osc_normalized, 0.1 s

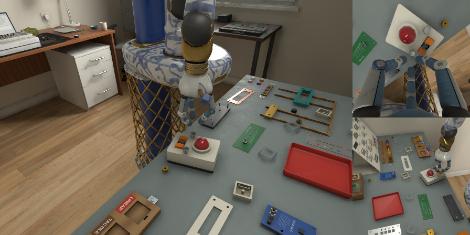R 324 -183 117, -1 1 -100, -85 -53 0, 22, tips 0 -19 146, 16 10 146, -16 9 146. Base. Camera 709 -555 480, -65 52 -56, 63 78 -2

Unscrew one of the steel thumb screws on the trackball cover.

[-0.001, -0.001, -0.082, 0.000, 0.000, 0.000, 0.68, 0.000, 0.000, 0.000, 0.000, 0.000, 0.000, 0.000, 0.000, 0.000, 0.000, 0.000, 0.000]
